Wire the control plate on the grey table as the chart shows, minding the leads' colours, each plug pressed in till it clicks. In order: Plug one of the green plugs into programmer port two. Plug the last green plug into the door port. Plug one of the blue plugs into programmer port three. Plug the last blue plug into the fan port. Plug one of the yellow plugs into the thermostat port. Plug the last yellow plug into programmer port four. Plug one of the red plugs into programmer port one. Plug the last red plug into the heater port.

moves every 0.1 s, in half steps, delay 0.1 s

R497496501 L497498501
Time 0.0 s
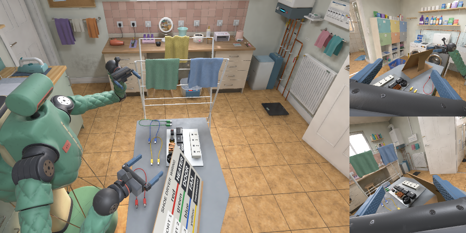C539 R472671384562507578578509438110e379757277 L434646506565507425425520437110e375741620

L497496501
R497490501e503492499 L497490503e501498498
R497484503e502484501 L497484503e499492497
R497476503e502478501 L495478502e499486497
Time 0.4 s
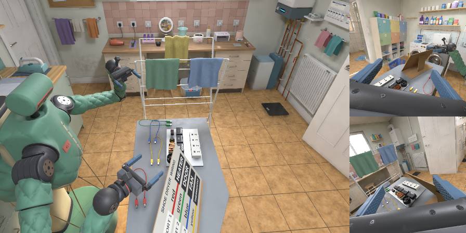C539 R472669384562507578578510438110e379756277 L434645506565507425425520437110e375741620

R496472500e502472501 L496472500e499480497
R497464501e503466499 L497466501e501472498
R497458501e503458499 L497460501e501468498
R497454501e503454499 L497456503e501464496
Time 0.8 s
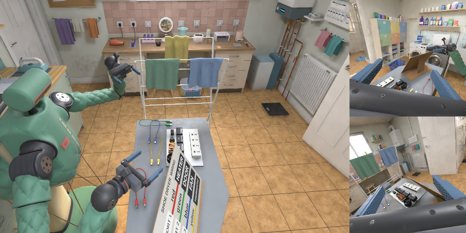C539 R472663384562507578578510438110e379751277 L434639506565507425425520437110e375735620

R497448501e505448498 L497448503e503458497
R497442503e508442497 L497442503e507452498
R495448502e505448498 L497448501e505456498
R497450501e504452500 L497452501e503460497
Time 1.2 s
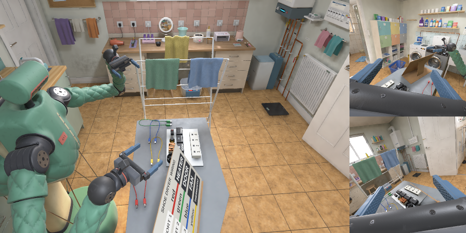C539 R472652384562507578578510438110e379740277 L434628506565507425425520437110e375725620

R497450501e504452500 L497452503e501460498
R497452501e504454500 L497454503e501462498
R495454502e503454499 L495454502e501462498
R497458503e502458501 L496458500e499466497
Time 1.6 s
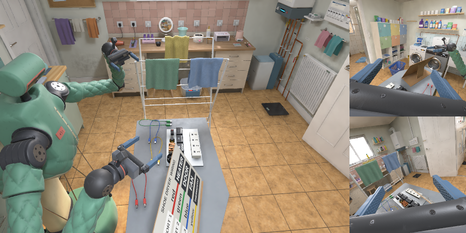C539 R472642384562507578578510438110e380730277 L434618506565507425425520437110e376715620

R497454501e502454501 L497456501e499464497
R497454501e503454499 L497456501e499464497
R496452500e505452498 L497454503e503462497
R495458502e504458500 L497458503e501468496
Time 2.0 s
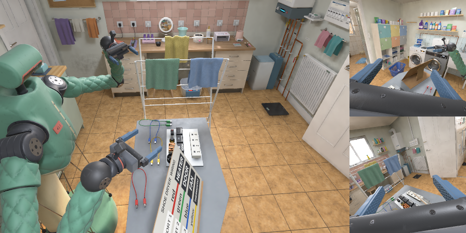C539 R472633384562507578578510438110e379721277 L434609506565507425425520437110e376705620

R497456503e504456500 L497456503e501466496
R497456503e503456499 L495456502e499464497
R497454501e503454499 L495454502e501462498
R497456501e503456499 L497456501e501464496
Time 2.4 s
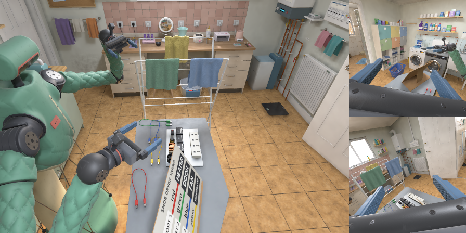C539 R472624384562507578578510438110e379712277 L434599506565507425425520437110e376696620

R497456501e503456499 L497458501e501466496
R495458502e504458500 L497460503e499468497
R495456502e504456500 L497458503e501466498
R497458503e504456500 L497458503e501466496
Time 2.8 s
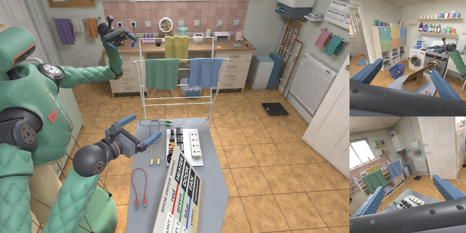C539 R472615384562507578578510438110e379703277 L434591506565507425425520437110e376687620

R497454501e504454500 L495454502e503464497
R497456501e504456500 L495456502e501464496
R496456500e503456499 L497458501e501466496
R495460502e502460501 L497462501e499470497
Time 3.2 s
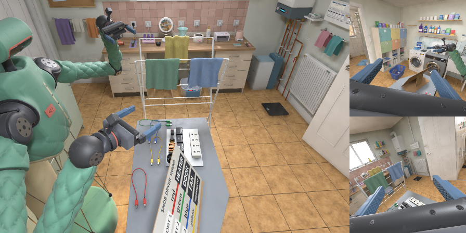C539 R472606384562507578578510438110e380694277 L434582506565507425425520437110e376678620

R497456503e504456500 L497458503e501466498
R497454503e505452498 L497454503e501462496
R497456503e504454500 L495456502e501464496
R496454500e504454500 L495456502e501464496
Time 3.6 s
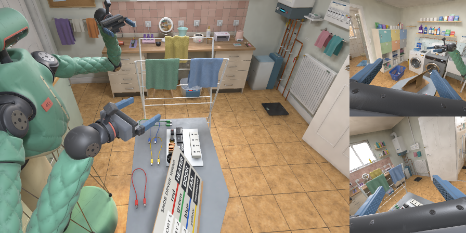C539 R472598384562507578578510438110e379685277 L434573506565507425425520437110e376670620

R496456500e504456500 L497458503e501466496
R495458502e504456500 L497458503e501466496
R497456503e504456500 L495456502e501466496
R497454503e504454500 L495456502e501464496
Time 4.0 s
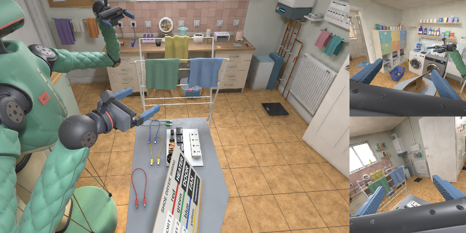C539 R472589384562507578578510438110e379676277 L434564506565507425425520437110e376661620

R497454503e504454500 L497456501e501464496
R496454500e503454499 L497456503e501464496
R496454500e504452500 L497454503e501462496
R497458503e504456500 L495458502e501466498
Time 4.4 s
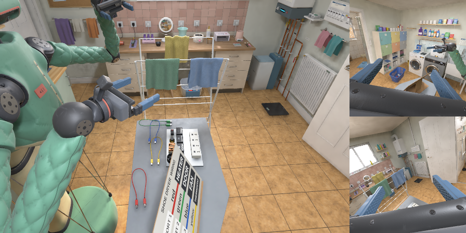C539 R472579384562507578578510438110e379667277 L434555506565507425425520437110e376651620

R497462503e502460501 L495462502e499470497
R495468502e499466504 L497468503e495476496
R495476502e501474503 L497476503e495484496
R497482503e504480500 L495482502e500490496
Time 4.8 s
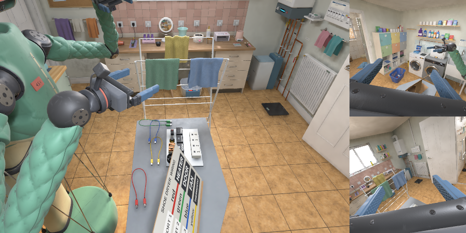C539 R472572384562507578578510438110e379659277 L434548506565507425425520437110e375644620

R497488503 L497490503e503498497
hold
hold
hold
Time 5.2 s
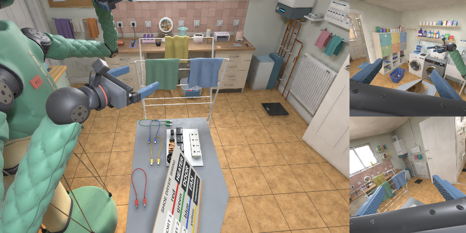C539 R472571384562507578578510438110e379657277 L434546506565507425425520437110e374642620

hold
hold
L495496502 B500497500
B500493500
B500487500
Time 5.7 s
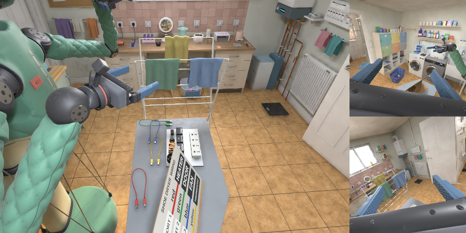C539 R472570384562507578578509438110e379657277 L434546506565507425425520437110e375641619

R498498495 B500481500
B500476501
L497496490 B500471500
B500466500
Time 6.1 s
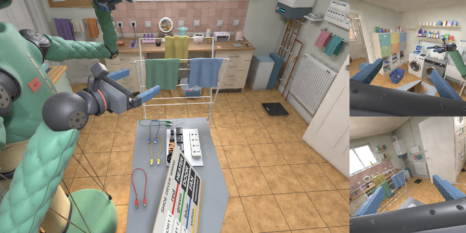C539 R474570377562507578578509438110e380657269 L435546499565507425425519437110e376641612

B500461500
R497498497 B500457501
B500453501
B500450500
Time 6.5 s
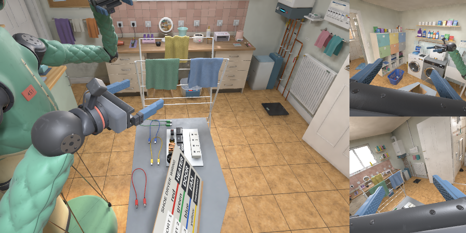C539 R477570360562507578578509438110e384657253 L438546483566507425425520437110e379641596

B500448500
B500446500
B500444500
B500443501
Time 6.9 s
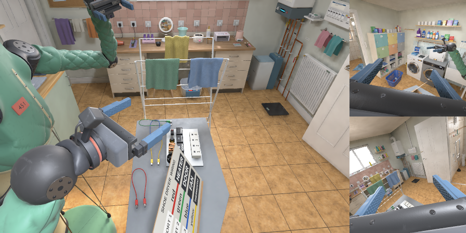C539 R482571338562507578578510438110e388657231 L443546460566507425425520437110e383641573

B501442501
B501444500
B500445500
B500445501
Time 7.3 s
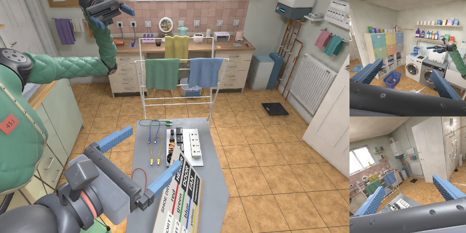C539 R487571314562507579578510438110e394657207 L448546436566507425425520436110e388641550

B500448501
B500451500
B500454500
B500458500
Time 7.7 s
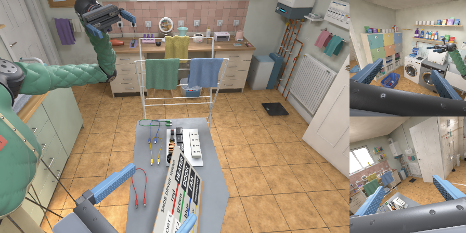C539 R492571291561507579578510438110e399657184 L452546413566507425425520436110e392642527

B500461500
B500466500
B500472501
B500475500
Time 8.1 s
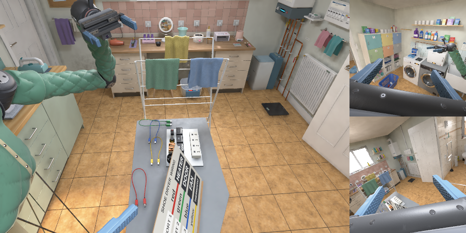C539 R495571275561507579578510438110e402657168 L456546397566507425425520436110e395642511

B500482500
B500488500
B500493500
hold
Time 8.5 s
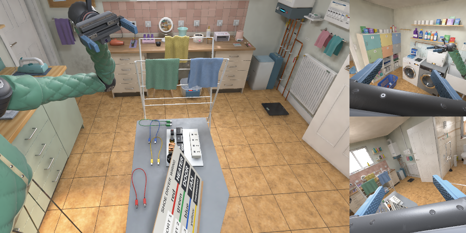C539 R497571267561507579578510438110e404657160 L457546389566507425426520436110e396642503

hold
hold
hold
hold
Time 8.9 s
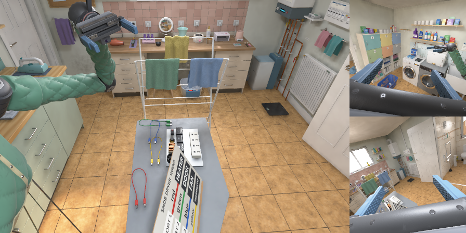C539 R497570267561507579578509438110e404657159 L457546389566507425426519436110e397642502

R515484512 L496498499
R530472527499496502500
R536474533496492505500
R531482536493488508500e538408474
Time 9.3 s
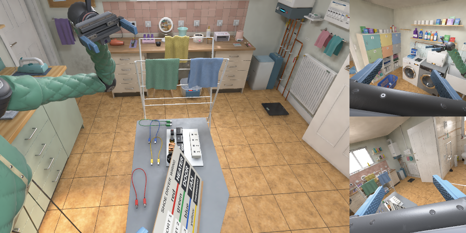C539 R500568269560508579579510439110e408651158 L457546388566507425426520436110e397641502

R530486533492486510500e536408478
R528488528493486508500e545434496
R530490529493484508500e556452511
R531496531492482510500e563466520
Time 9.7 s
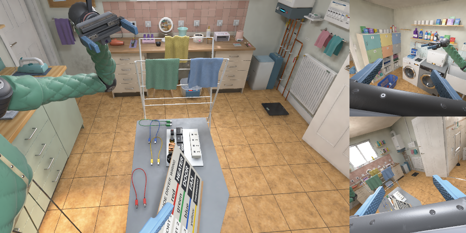C539 R508565276552516584584512447110e416634154 L457546389566507425426520436110e397642502

R533500532491482512500
R533500532490482509500
R537502538488480510500
R546510548485474511500
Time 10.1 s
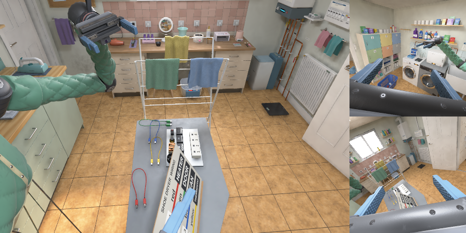C539 R516566283538525589589516458110e430630160 L457546388566507425426520436110e397642502

R559518557482468514500
R567532565479464515500
R569542565478464513500
R569554561476464512500
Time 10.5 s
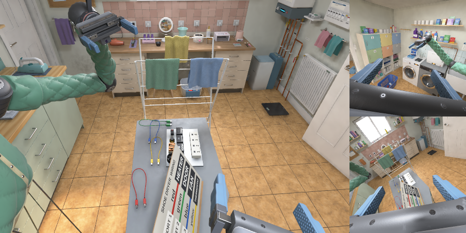C539 R529571294514539591595521476110e453631178 L458546389566507425426520436110e397641502

R566562556477466510500
R560574551477466508500
R557584548477466508500
R553592542479472505500
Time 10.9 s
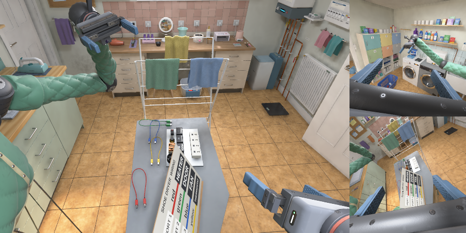C539 R545585306486554583596527499110e471629199 L458546389566507425426520436110e397641502

R550600538482476502500
R543606534489484502500
R536606529493492502500
R526588516496496499500
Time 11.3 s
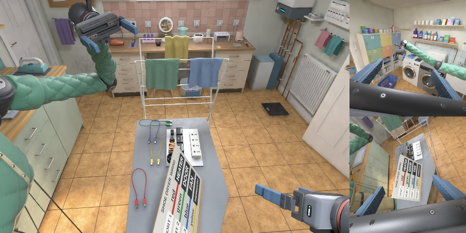C539 R556607316469563571594531514110e479630214 L457546389566507425426520436110e397641502

R515562510
R506532502
R500510500500502500500
hold
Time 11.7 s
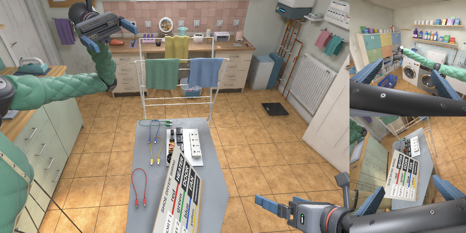C539 R560622319468564569594531515110e479635217 L457546389566507425426520436110e397641502

hold
hold
hold
R497494497
